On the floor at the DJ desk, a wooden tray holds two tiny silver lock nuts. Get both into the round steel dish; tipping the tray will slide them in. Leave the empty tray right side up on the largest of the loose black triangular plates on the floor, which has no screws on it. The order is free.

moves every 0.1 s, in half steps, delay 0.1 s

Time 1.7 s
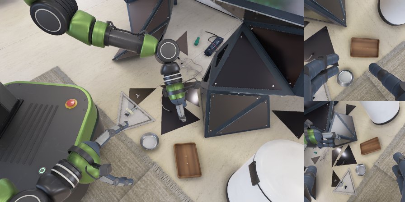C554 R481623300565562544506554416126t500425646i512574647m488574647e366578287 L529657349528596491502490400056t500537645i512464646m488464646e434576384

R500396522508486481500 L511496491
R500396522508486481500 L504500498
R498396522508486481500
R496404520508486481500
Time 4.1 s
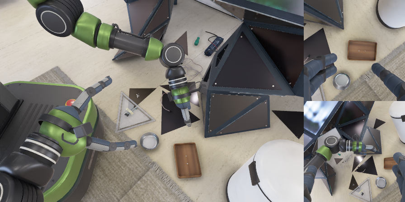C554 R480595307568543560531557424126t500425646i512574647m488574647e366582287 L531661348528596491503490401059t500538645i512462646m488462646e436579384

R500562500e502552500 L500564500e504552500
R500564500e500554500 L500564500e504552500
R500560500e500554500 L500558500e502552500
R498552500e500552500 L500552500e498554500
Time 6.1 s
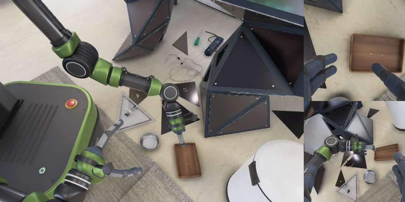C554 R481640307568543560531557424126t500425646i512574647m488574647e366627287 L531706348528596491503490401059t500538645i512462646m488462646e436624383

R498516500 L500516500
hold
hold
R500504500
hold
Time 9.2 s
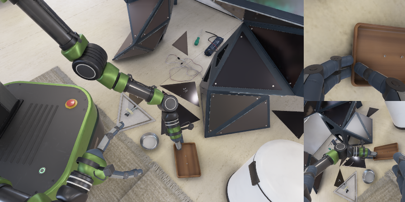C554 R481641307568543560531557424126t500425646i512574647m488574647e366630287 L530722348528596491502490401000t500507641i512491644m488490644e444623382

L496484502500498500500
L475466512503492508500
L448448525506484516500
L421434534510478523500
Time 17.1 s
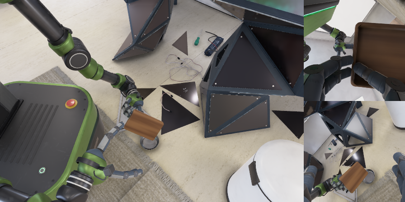C554 R481641307568543560531557424126t500425646i512574647m488574647e366630287 L476689370491469405588543477000t500507641i512490644m488491644e422630401

L522484522537520446500
L527486526541522442500
L531488527542522440500t500480489i500522488m500521489
L537492529542524440500
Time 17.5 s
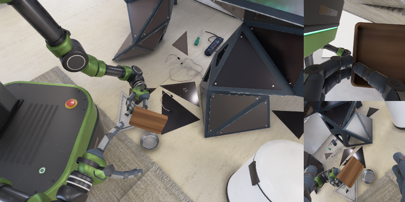C554 R481641307568543560531557424126t500425646i512574647m488574647e366630287 L479687374473496404594519473000t500507641i512490644m488491644e421630400

L539498530542524440500
L543502534544526439500
L548508536544526439500
L552512537544526439500
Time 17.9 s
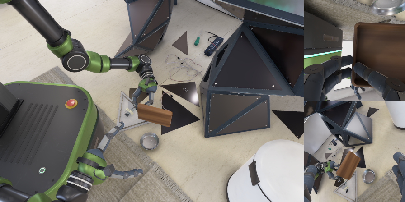C554 R481641307568543560531557424126t500425646i512574647m488574647e366630287 L485688379464531412592494460000t500507641i512490644m488491644e423630400

L554518539542528440500
L558522543542528440500
L565526546542530440500
L567532548542530440500
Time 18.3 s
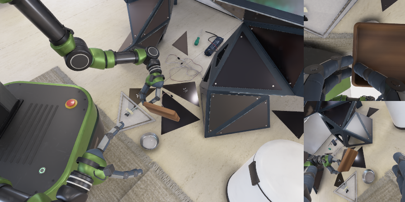C554 R481641307568543560531557424126t500425646i512574647m488574647e366630287 L496692387469567432576474440000t500507641i512490644m488491644e428629401

L573538549542530440500
L575544549543532442500
L579548549545532441500
L581552550545534441500
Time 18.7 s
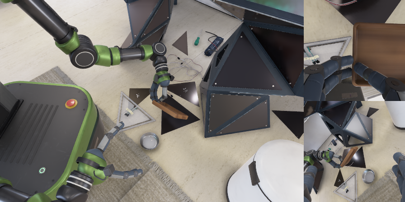C554 R481641307568543560531557424126t500425646i512574647m488574647e366630287 L509700396486589456552469421000t500507642i512490644m488492644e434627403

L583558548545534441500
L583562546545534443500
L580568538543534446500
L573570531541532448500
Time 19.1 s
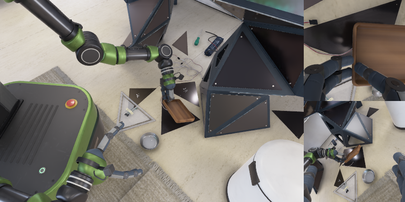C554 R481641307568543560531557424126t500425646i512574647m488574647e366630287 L522709403507597478529476407000t500508642i512491644m488492644e441624404

L556564521534526459500
L540554514525518469500
L521540508
L508530503507504491500t500483491i500516492m500515492
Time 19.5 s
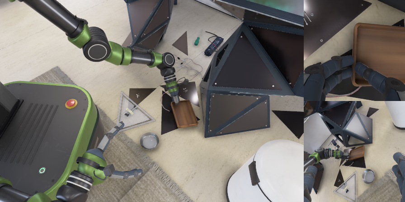C554 R481641307568543560531557424126t500425646i512574647m488574647e366630287 L532719407527596493511490401000t500508642i512491644m488492644e448620405

L504518502t500494497i500505498m500505498
L502512500t500501500i500499500m500499500
L502506500500500500500t500502500i500498500m500498500
Lt500503500i500497500m500497500
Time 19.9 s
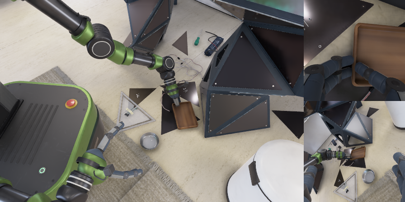C554 R480641307568543560531557424126t500425646i512574647m488574647e366630287 L533722407530595495510491401003t500510643i512490644m488490644e450618406

Lt500503500i500497500m500497500
Lt500503500i500497500
Lt500503500m500498500
Li500499500m500498500
hold
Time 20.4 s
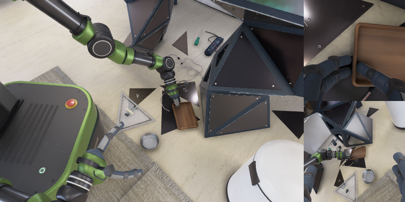C554 R480641307568543560531557424126t500425646i512574647m488574647e366630287 L532722407529595495510491401009t500513642i512486644m488487644e450618406

L502498500t500513502i500490501m500487502
L502492502t500519503i500488502m500481503
L502476502t500516503i500488502m500480503
L502458502t500507501m500484501
L498434500m500496500
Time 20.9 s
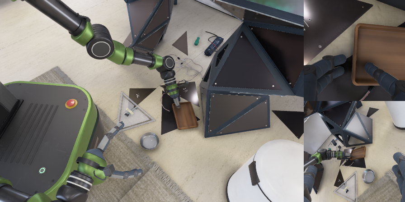C554 R481641307568543560531557424126t500425646i512574647m488574647e366630287 L533720407529595495510491401040t500530645i512475646m488470647e446621404

L488412499t500499500i500498500m500503500
L476400498m500506500
L466396497
L459408496
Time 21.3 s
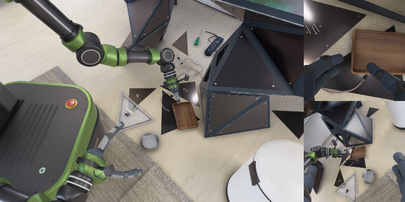C554 R480641307568543560531557424126t500425646i512574647m488574647e366630287 L529703407529595495510491401041t500529645i512472646m488471647e434627400

L462428498
L472454499
L484476500
L494492499
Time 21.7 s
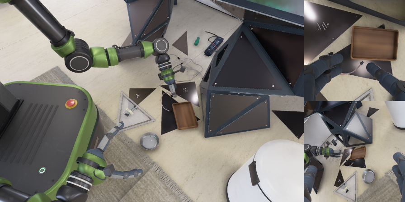C554 R480641307568543560531557424126t500425646i512574647m488574647e366630287 L524694407529595495510491401040t500529645i512472646m488472647e426630398

hold
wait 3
L500500500
L500498500
hold
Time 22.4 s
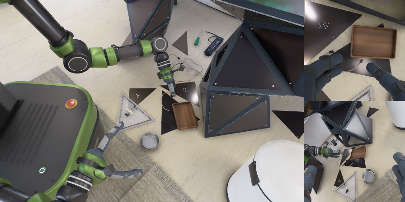C554 R481641307568543560531557424126t500425646i512574647m488574647e366630287 L524693407529595495510491401040t500529645i512472646m488472647e426630398

hold
hold
hold
hold
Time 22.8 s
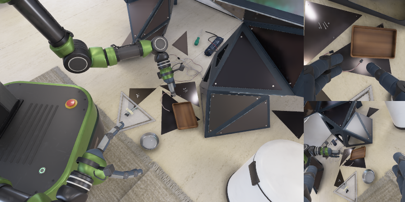C554 R481641307568543560531557424126t500425646i512574647m488574647e366630287 L524693407529595495510491401040t500529645i512472646m488472647e426630398

hold
hold
hold
hold
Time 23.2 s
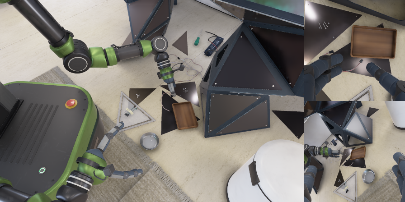C554 R480641307568543560531557424126t500425646i512574647m488574647e366630287 L524693407529595495510491401040t500529645i512472646m488472647e426630398

done
